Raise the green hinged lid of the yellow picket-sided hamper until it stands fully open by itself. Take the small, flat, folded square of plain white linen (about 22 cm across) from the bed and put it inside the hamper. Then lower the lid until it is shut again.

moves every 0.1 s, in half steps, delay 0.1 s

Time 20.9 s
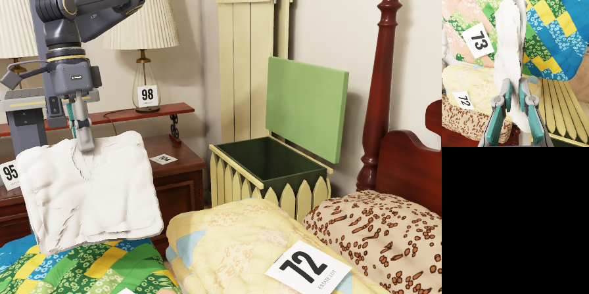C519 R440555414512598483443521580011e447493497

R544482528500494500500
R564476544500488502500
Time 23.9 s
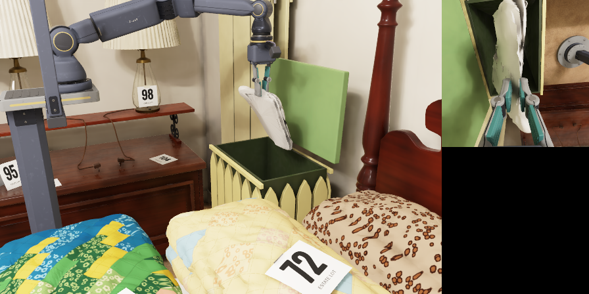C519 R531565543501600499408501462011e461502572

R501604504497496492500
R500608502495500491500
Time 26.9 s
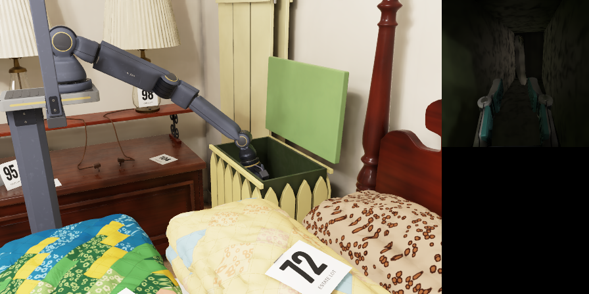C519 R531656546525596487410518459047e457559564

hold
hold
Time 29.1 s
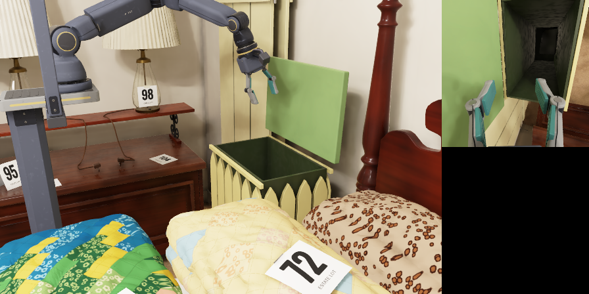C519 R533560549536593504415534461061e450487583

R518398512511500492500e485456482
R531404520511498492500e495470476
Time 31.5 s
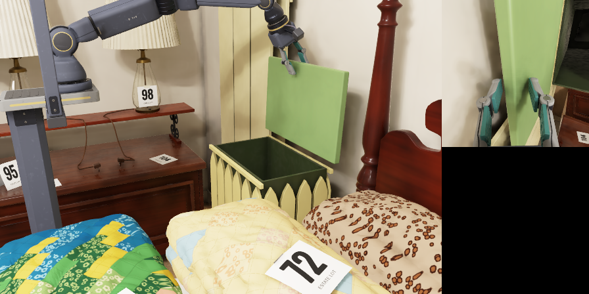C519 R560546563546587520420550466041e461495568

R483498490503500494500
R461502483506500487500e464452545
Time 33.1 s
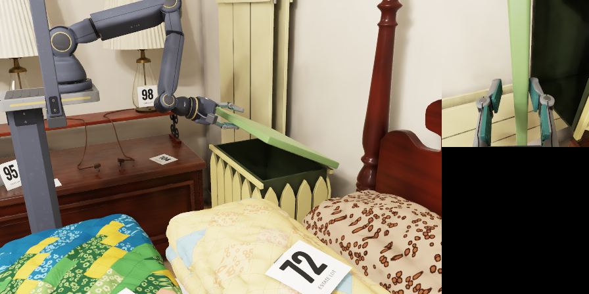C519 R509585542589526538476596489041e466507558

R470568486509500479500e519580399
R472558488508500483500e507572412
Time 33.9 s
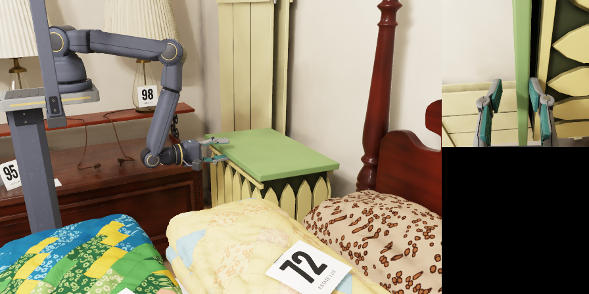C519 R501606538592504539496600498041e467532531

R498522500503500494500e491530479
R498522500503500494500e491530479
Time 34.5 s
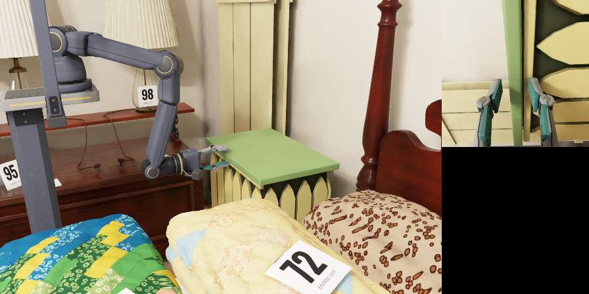C519 R501610538592500539500600500041e465538526

R498500500500500500539
R483500492e495500478
R461498483e488500451
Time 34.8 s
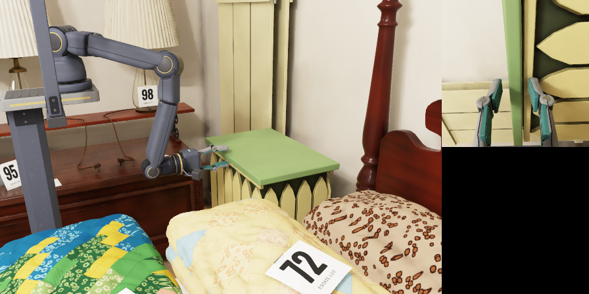C519 R500610538592500539500600500041e464538525

R444482475e481486430
R438462474e477470420
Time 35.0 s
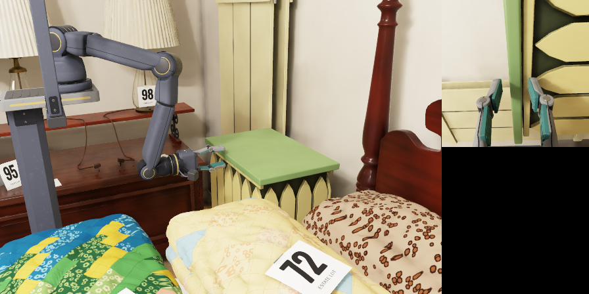C519 R495609536592500539500600500041e462537517

R449454479500498500500e477462430
R464458485e481466448
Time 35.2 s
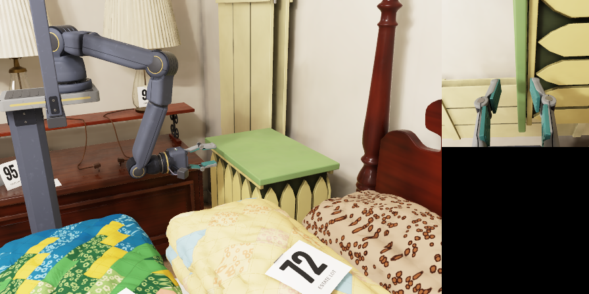C519 R488605533592500538500600500052e460533509

R481474490e488478469
hold
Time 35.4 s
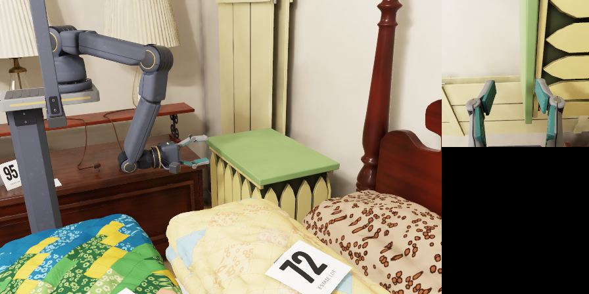C519 R485601531592500539500600500069e458530506

hold
hold
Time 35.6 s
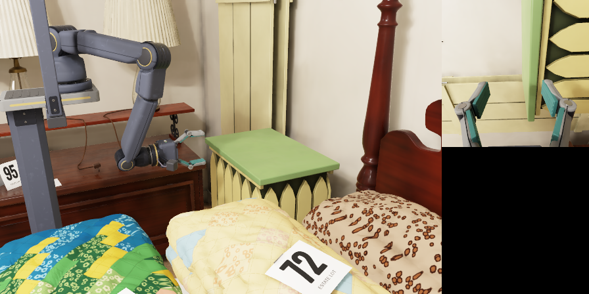C519 R485600531592500539500600500080e458530506

hold
hold
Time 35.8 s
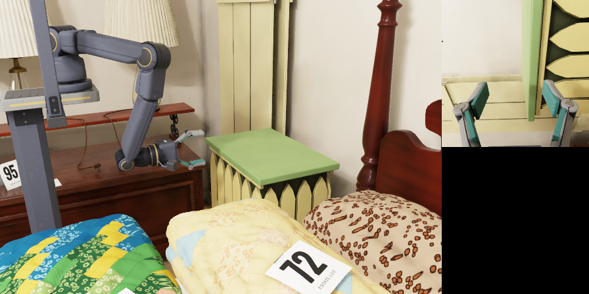C519 R485600531592500539500600500080e458530506

hold
hold
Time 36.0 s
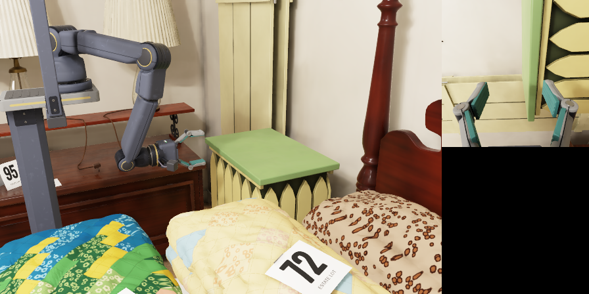C519 R485600531592500539500600500080e458530506

hold
hold
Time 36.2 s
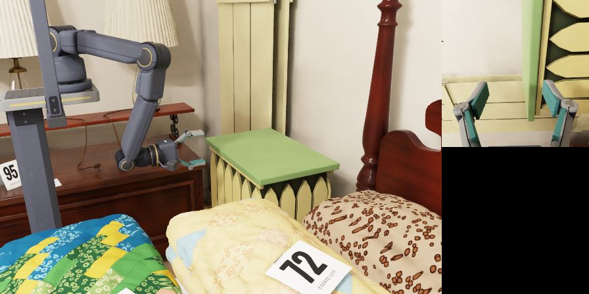C519 R485600531592500539500600500080e458530506

hold
hold
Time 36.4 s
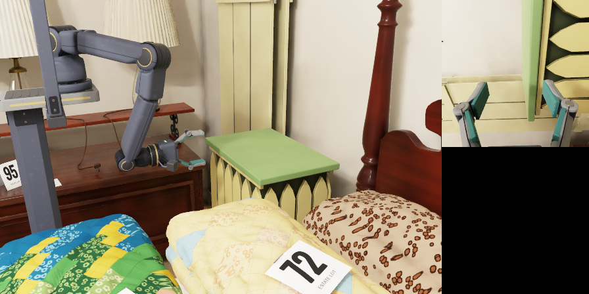C519 R485600531592500539500600500080e458530506

done
